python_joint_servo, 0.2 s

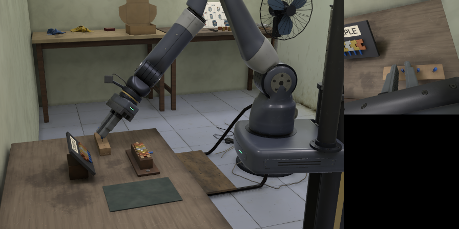R joints -2 39 101 96 17 -113, 600 87 55, 62 32 -71, 45 -89 -1, 16. Torso joints 455. Camera 454 1231 490, -5 -95 -32, -100 6 0
arm.servo_j([-0.040, 0.685, 1.757, 1.670, 0.299, -1.981])
arm.gripper.move(0.016)
torso.move(0.455)

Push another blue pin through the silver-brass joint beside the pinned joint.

arm.servo_j([-0.039, 0.685, 1.756, 1.658, 0.299, -1.970])
arm.gripper.move(0.011)
